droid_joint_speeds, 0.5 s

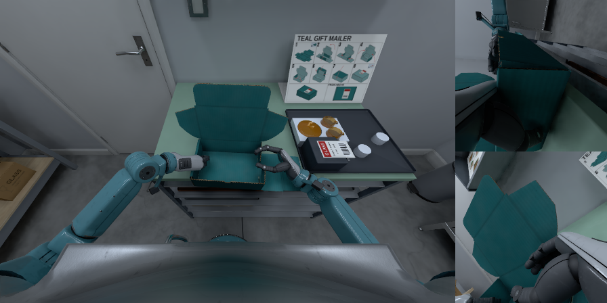R joints -6 26 -12 101 126 -37 -24, 400 -110 83, 3 100 -6, 99 -2 15, 34, tips 21 26 124, 21 75 125, 6 75 125. L joints 8 31 -27 120 44 -52 -69, 432 115 26, 65 -4 -76, 1 100 -5, 6, tips 15 -39 123, 21 -59 124, 4 -60 124. Torso joints 337. Base. Head 0 56. Camera 127 -1 540, 56 0 -83, 0 -100 0

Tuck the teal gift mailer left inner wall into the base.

[-0.10, 0.24, 0.20, 0.27, 0.03, -0.06, -0.08, 0.56, 0.000, 0.000, 0.000, 0.000, 0.002, 0.000, 0.000, 0.000, 0.000, 0.05, 0.03, -0.01, 0.02, 0.05, -0.04, -0.01, 0.93, -0.003, 0.013, 0.003, 0.000, -0.010, 0.003, 0.001, -0.008, 0.003, 0.002, 0.000, 0.000, 0.000, 0.00, 0.00]
